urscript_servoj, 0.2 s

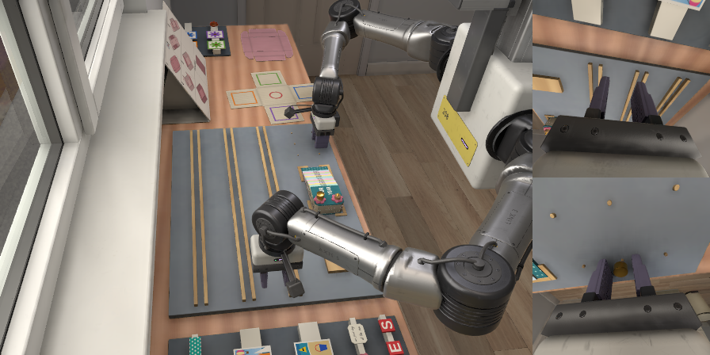R joints 80 59 -103 132 -109 77 72, 361 -243 28, 0 0 -100, 6 -100 0, 32. L joints 91 52 -97 95 90 -83 -45, 553 318 115, 0 0 -100, 100 5 0, 35. Torso joints 309. Base. Camera 638 891 894, -8 -74 -66, -100 8 3
servoj([1.3954, 1.0351, -1.8037, 2.3062, -1.9033, 1.3509, 1.2604]) # right
rq_move(169) # right
servoj([1.5825, 0.9153, -1.6966, 1.6532, 1.5689, -1.4553, -0.7840]) # left
rq_move(161) # left
set_torso([0.309])
set_base([0.000, 0.000, 0.0000])

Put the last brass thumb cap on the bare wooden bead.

rq_move(228) # right
set_base([0.000, 0.000, -0.0001])
